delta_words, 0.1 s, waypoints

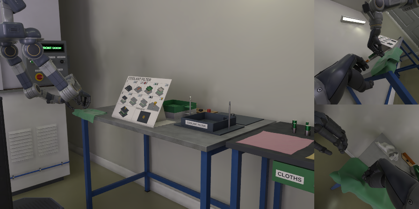R -541 373 2082, 0 100 0, 62 0 79, 0, tips 14 49 122, 22 51 126, 4 45 124, -12 47 122, -28 49 109. L -630 389 2193, 73 65 -24, -61 76 20, 40, tips 15 -19 124, 21 -74 125, 4 -74 125, -13 -75 122, -28 -77 109. Base. Camera 1270, 0 17 99, 100 1 0

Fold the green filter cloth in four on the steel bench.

R right 1 up 10t504516488i498487493m501497497r500501500l500500500 L right 1 tipaway 0 close 1t500501499i500499500m500500500r500500500l500500500 B500500500
